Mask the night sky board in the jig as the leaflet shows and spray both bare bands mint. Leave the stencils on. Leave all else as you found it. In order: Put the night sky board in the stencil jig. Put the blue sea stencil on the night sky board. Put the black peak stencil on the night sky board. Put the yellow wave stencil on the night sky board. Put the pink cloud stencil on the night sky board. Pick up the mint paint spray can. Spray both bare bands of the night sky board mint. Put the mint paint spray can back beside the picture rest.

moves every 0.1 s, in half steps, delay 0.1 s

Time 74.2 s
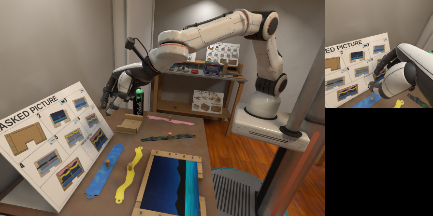C525 R460568385459587472444500583007t529542677i530589678m508551602r487547596l472548588e593494434

hold
hold
R504496502
R506496500
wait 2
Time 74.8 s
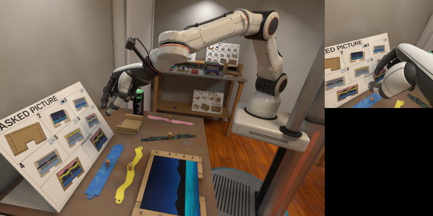C525 R460568385459587472444500583007t529542677i530589678m508551602r487547596l472548588e593493434

hold
R503522503
R503550503
R501578501
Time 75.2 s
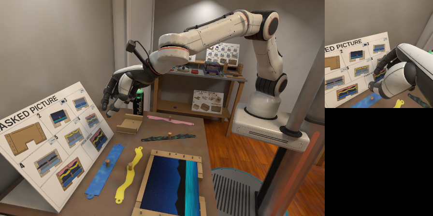C525 R460572385459587473445500583007t529542677i530589678m508551602r487547596l472548588e593494434

R500588500499500501500
R503596500
R504598502
R503598500
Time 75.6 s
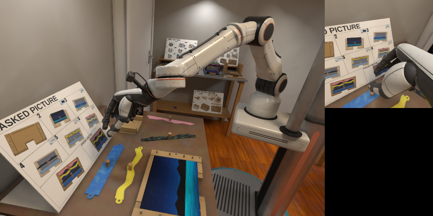C525 R460592385459587472445500583007t529542677i530589678m508551602r487547596l472548588e590499432

R500590500
R499582499
R497570497
R497554497
